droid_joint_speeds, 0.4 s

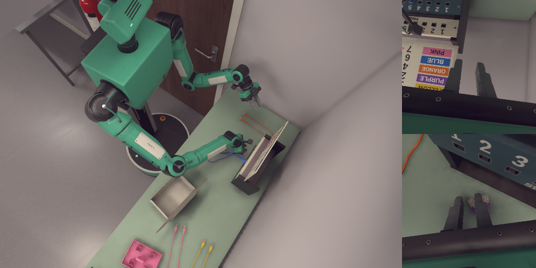R joints 55 5 -91 64 -147 45 48, 671 100 49, 49 29 -82, 50 -87 -1, 19. L joints 13 2 5 122 19 -85 -16, 616 244 309, 75 -23 -62, 30 95 0, 23. Torso joints 839. Base. Camera 593 -433 1396, -14 33 -93, 87 49 4

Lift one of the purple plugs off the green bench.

[-0.03, -0.09, 0.00, -0.21, 0.03, -0.12, -0.08, 0.83, 0.00, 0.00, 0.00, 0.00, 0.00, 0.00, 0.00, 0.79, 0.000, 0.000, 0.000, 0.000]
